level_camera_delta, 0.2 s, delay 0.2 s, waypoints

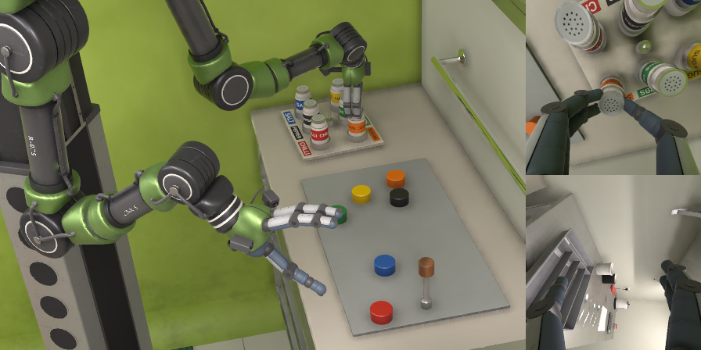R 4 841 999, 91 20 -36, 19 -98 -8, 126, tips 0 -75 146, 12 74 147, -12 74 147. L 121 1147 1925, 0 100 0, 26 0 97, 26, tips 0 21 143, 12 -22 146, -12 -23 146. Base. Camera 1246, -6 57 82, 99 10 0

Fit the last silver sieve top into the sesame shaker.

R500500500501501501500i500500500m500500500 L500500500500500500485t500485495i500514495m500515495 B500500500
